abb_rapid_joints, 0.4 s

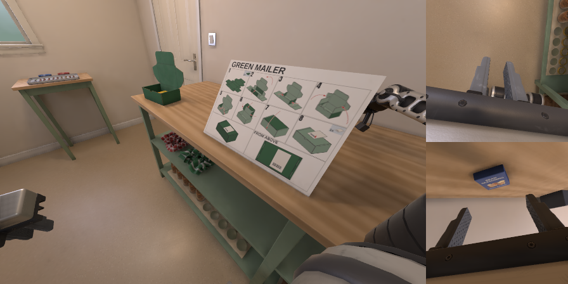R joints 90 99 -91 57 -72 37 -22, 376 -806 65, 72 -39 -58, 47 88 0, 84. L joints 102 60 -102 126 -102 78 -113, 416 219 0, 30 -1 -95, 0 -100 1, 22. Torso joints 294. Base. Head -29 35. Camera 117 -42 324, 71 -39 -58, -48 -88 0
T_ROB_R: MoveAbsJ [90.4,98.8,-90.8,57.4,-71.9,36.9,-22.1], vmax, fine, tool0;
T_ROB_R: g_MoveTo 83.9;
T_ROB_L: MoveAbsJ [102.3,60.3,-101.6,125.8,-101.7,78.2,-112.9], vmax, fine, tool0;
T_ROB_L: g_MoveTo 22.1;
Set_torso [294.2];
Set_base [0.0,0.0,0.0];
Set_head [-28.7,35.5];

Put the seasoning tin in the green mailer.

T_ROB_R: MoveAbsJ [89.9,97.6,-93.9,55.4,-66.9,34.5,-25.7], vmax, fine, tool0;
